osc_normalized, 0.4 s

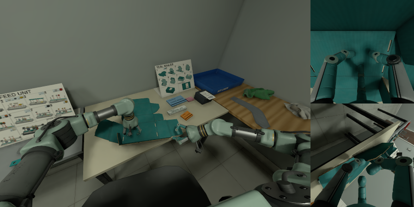R 406 -224 851, 31 76 -57, 21 53 82, 9, tips 0 0 147, 16 9 108, -17 9 109. L 534 16 818, 1 -1 -100, -41 91 -1, 40, tips 0 27 147, 24 -16 147, -23 -18 147. Base. Camera 104 -24 1412, 74 -19 -65, -25 -97 0

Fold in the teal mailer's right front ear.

[0.193, 0.102, -0.015, 0.064, -0.025, 0.024, 0.86, 0.000, 0.000, 0.000, 0.000, 0.000, 0.000, 0.000, 0.000, 0.000, -0.001, 0.003, -0.005, 0.007, -0.011, 0.003, 0.39, 0.000, 0.008, 0.000, -0.002, 0.010, 0.000, 0.000, 0.000, 0.000, 0.000, 0.000, 0.000]
